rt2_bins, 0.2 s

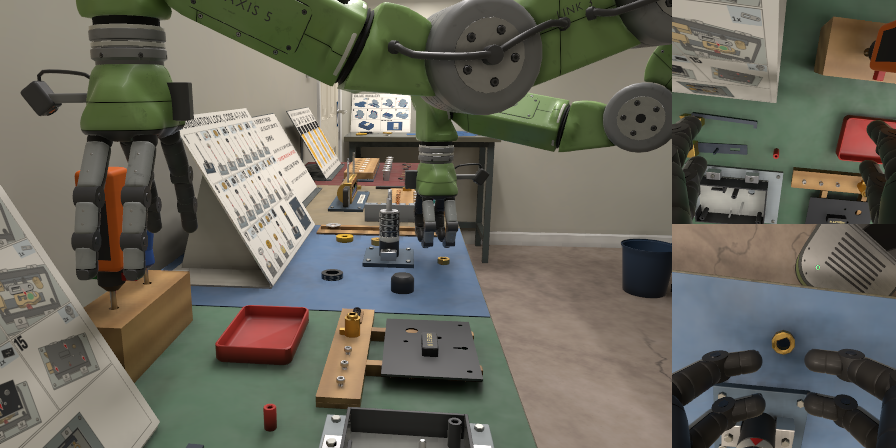R 350 -166 34, -1 0 -100, -59 81 0, 29, tips 19 -22 131, 18 22 131, -18 22 131, -18 -22 131. L 345 436 178, 0 0 -100, 54 -84 0, 126, tips 18 74 147, 18 -74 147, -18 -74 147, -18 74 147. Base. Camera -80 744 306, 56 -80 -23, -82 -58 -1

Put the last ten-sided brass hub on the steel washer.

0 128 128 125 129 127 130 197 128 128 128 128 128 128 128 128 128 128 128 128 128 128 128 128 128 128 0 128 128 128 128 128 128 128 128 128 128 128 128 128 128 128
